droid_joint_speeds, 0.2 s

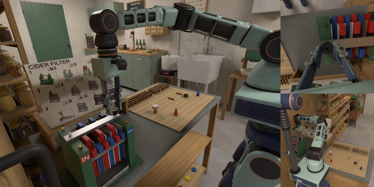R joints -10 70 80 79 -68 84 -102, 417 439 236, 0 0 -100, -14 99 0, 34. Torso joints 445. Base. Camera -2 723 486, 65 -66 -38, -72 -69 -4

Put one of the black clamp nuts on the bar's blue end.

[-0.05, -0.15, -0.22, 0.00, 0.19, -0.14, 2.17, 1.00, 0.002, 0.000, 0.000, 0.00]
